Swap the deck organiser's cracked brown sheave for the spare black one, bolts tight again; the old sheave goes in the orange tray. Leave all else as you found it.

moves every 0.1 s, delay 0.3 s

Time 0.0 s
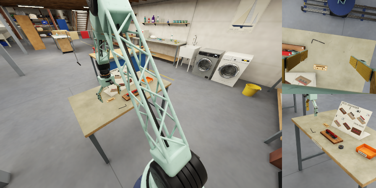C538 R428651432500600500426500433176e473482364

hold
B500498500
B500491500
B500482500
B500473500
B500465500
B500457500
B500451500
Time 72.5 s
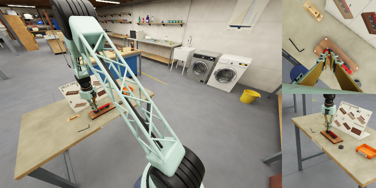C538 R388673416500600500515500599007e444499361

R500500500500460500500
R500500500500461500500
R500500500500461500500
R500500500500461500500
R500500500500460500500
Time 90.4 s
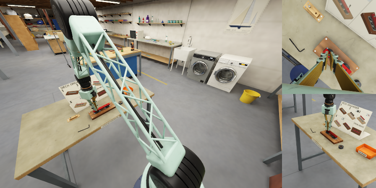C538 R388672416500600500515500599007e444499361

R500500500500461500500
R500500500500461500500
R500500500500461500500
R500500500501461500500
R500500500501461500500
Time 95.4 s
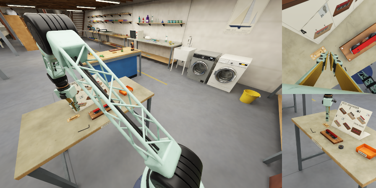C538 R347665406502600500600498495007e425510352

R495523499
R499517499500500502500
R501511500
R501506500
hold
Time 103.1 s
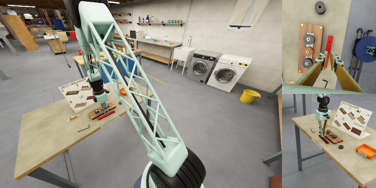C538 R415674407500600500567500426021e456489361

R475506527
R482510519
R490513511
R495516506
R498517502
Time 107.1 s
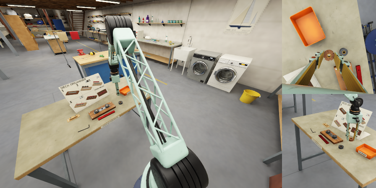C538 R436667478499600498528498404047e475510394

R520501547502508500500
R518502547502509499500
R516503542502508500500
R509508527502505500500
R504512513
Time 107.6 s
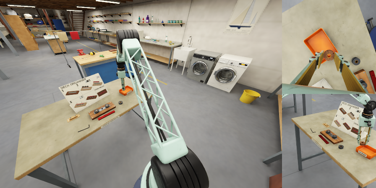C538 R448667503500600498511498401047e483524407

R500511505503501499500
R499506501
R499502499501500500500
hold
hold
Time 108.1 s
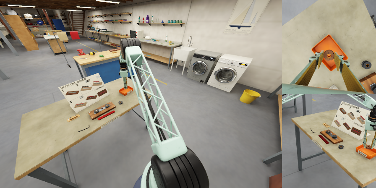C538 R452672514500600499504499400047e486535414

R499507497
R499515494
R499521495
R500521498
R500519500
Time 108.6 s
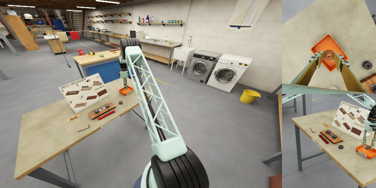C538 R452674513500600500504500400047e486535414

R500516500500500500513
R500509500
hold
hold
hold
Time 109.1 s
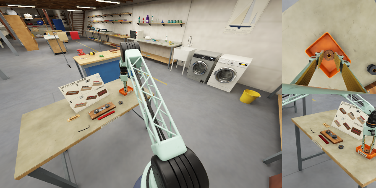C538 R452684512500600499504499400047e485540416

hold
R500490500
R500481500
R500476500
R500478499500500500510
R499480492500499500500
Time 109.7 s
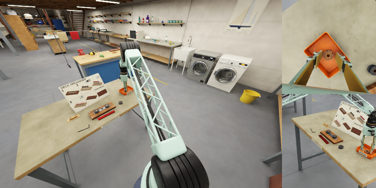C538 R452683512500600500504500400060e485539415

R498480482500497500500
R495488467499494500500
R493496456499492500500
R492500450499491499500
R491499449499491499500
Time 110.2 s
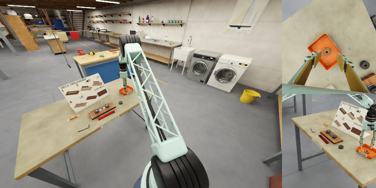C538 R451671508500600501506501400070e485529410

R491499450498491500500
R492499450498491500500
R492500450498492499500
R492500450498492499500
R493503455497492500500
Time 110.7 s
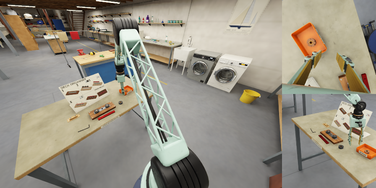C538 R447670482499600502522502403070e482510397

R494507464497493500500
R496513479
R498515491
R500513499498500500500
R500507500
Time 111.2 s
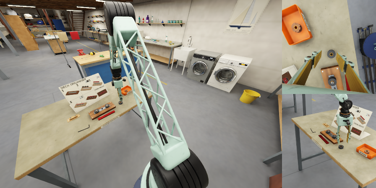C538 R443672457499600502537502407070e478499385

hold
hold
hold
R500506500
R500512500
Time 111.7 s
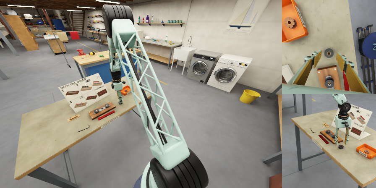C538 R442677455500600500538500407070e477501387

R500515500
R500514500
R500513500
R500511500
R500506500
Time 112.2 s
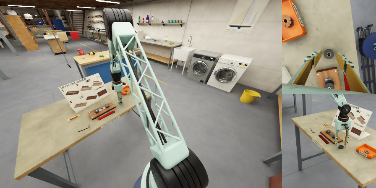C538 R442682455500600500538500407070e476504389

R500502500
hold
R500500500500500500460
R500500500500500500460
R500500500500500500460
R500500500500500500460
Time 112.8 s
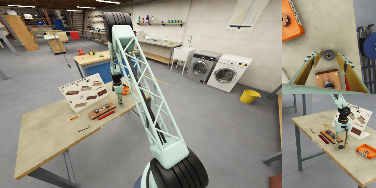C538 R442685455500600500538500407070e475507391

R500500500500500500460
R500500500500500500490
R500500500500500500490
R500500500500500500490
hold
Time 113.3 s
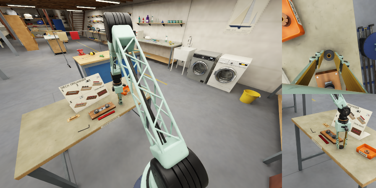C538 R442685455500600500538500407045e475507391

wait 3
R500488500
R499476499
R494468495500499499500
R486470491500498499500
R474478483499494499500
R463488476499490500500
R457497472499490500500
